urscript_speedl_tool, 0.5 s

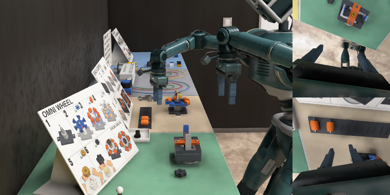R 44 509 1923, -4 100 0, -28 -1 96, 46. L 270 366 1423, 0 100 0, -12 0 99, 110. Base. Camera 1454, 0 25 97, 100 2 0

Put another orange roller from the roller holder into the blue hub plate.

speedl(in_tool([0.115, -0.050, 0.058, -0.01, 0.02, 0.52]), a=5) # right
rq_move(147) # right
speedl(in_tool([0.000, 0.000, 0.000, 0.00, 0.00, 0.00]), a=5) # left
rq_move(0) # left
set_base([0.000, 0.000, 0.000])
